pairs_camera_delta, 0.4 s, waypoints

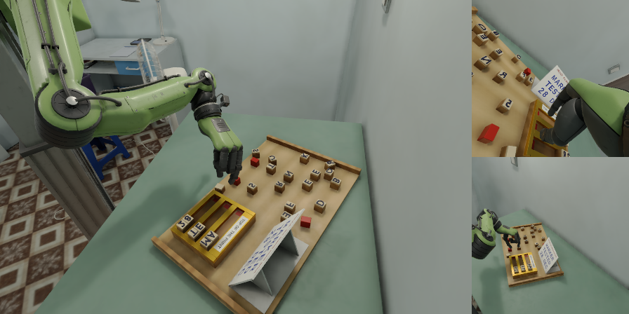R -24 44 636, -7 94 33, 64 30 -71, 15, tips 15 26 124, 15 68 126, 7 43 73, -10 40 65. Base. Camera 1361, -8 -76 -64

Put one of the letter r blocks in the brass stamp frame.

position x=+138 y=-31 z=+38 rotation rx=+15.0 ry=+13.7 rz=-2.4 grip=-1 thumb thumb_x=+0 thumb_y=+0 thumb_z=+0 index index_x=+0 index_y=+0 index_z=+0 middle middle_x=-1 middle_y=+0 middle_z=+1 ring ring_x=+0 ring_y=+0 ring_z=+0
